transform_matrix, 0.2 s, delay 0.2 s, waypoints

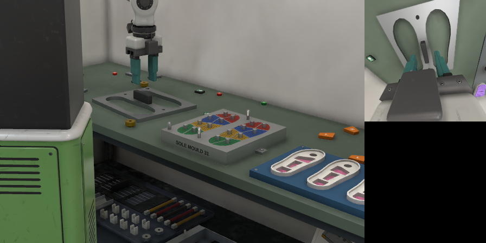R 674 -145 85, 0 0 -100, -63 78 0, 47. Base. Camera -972 -242 531, 94 -1 -33, 0 -100 1
matrix: -0.779 -0.628 -0.001 0.674 -0.628 0.779 -0.001 -0.145 0.001 0.000 -1.000 0.085; gripper: 0.047
base: 0.000 0.000 0.000

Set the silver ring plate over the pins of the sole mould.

matrix: -0.775 -0.632 0.000 0.685 -0.632 0.775 -0.001 -0.141 0.001 -0.001 -1.000 0.072
base: 0.000 0.000 0.001
